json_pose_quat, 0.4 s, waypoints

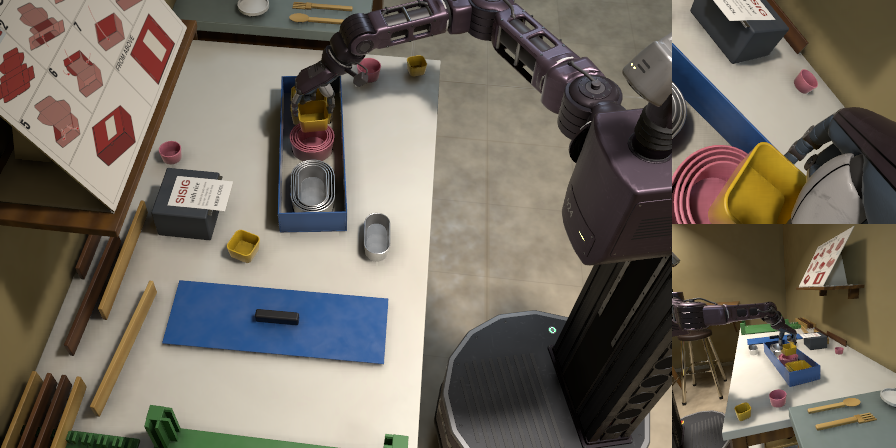R 525 -427 107, 0 1 -100, 100 0 0, 39, tips 13 4 104, 13 73 106, 5 38 53, -8 35 48, -18 35 43. Base. Camera 636 701 1196, -9 -60 -79, -99 14 0
{"arm": {"position": [0.525, -0.427, 0.107], "rotation": [0.003, -0.709, -0.705, -0.001], "gripper": 0.039, "thumb": [0.013, 0.004, 0.104], "index": [0.013, 0.073, 0.106], "middle": [0.005, 0.038, 0.053], "ring": [-0.008, 0.035, 0.048], "little": [-0.018, 0.035, 0.043]}, "base": [0.000, 0.000, 0.000]}

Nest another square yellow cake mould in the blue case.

{"arm": {"position": [0.520, -0.506, 0.103], "rotation": [0.000, -0.740, -0.673, -0.002], "gripper": 0.023, "thumb": [0.014, 0.025, 0.103], "index": [0.014, 0.053, 0.103], "ring": [-0.008, 0.035, 0.047]}}
